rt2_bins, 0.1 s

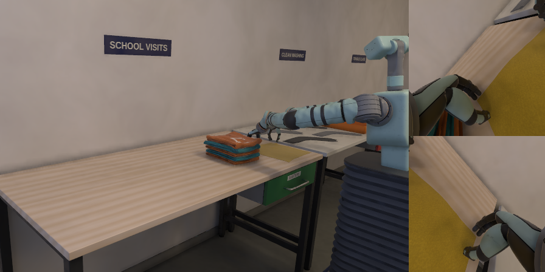R 709 -122 832, 2 1 -100, 100 3 2, 34, tips 12 16 104, 18 63 106, 3 62 106. L 697 110 833, 2 0 -100, -100 -3 -2, 34, tips 12 -16 104, 18 -63 105, 4 -62 105. Base. Camera -406 1681 1336, 67 -71 -24, -72 -69 5

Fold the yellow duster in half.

0 129 128 125 128 128 128 149 128 128 128 128 128 128 128 128 128 129 128 125 128 128 128 149 128 128 128 128 128 128 128 128 128 128 128 128
